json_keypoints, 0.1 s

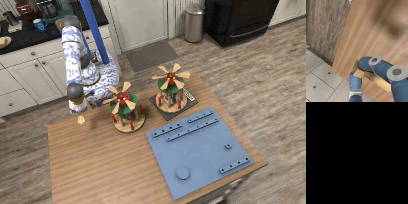R 392 -87 172, -36 -22 -91, 93 -15 -33, 77, tips 0 -115 125, 13 4 148, -11 4 147. Base. Camera 1168 137 1033, -59 16 -79, 37 93 -8
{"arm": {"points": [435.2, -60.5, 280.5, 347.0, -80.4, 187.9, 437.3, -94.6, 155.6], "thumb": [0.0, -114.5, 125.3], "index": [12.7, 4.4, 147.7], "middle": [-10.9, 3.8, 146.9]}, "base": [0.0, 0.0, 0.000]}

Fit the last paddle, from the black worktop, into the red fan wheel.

{"arm": {"points": [434.2, -47.4, 334.7, 358.5, -73.2, 236.2, 435.8, -64.7, 209.1], "thumb": [0.0, -114.0, 125.8], "index": [3.7, 3.2, 143.6], "middle": [-2.6, 3.0, 143.4]}, "base": [0.0, -0.1, 0.000]}
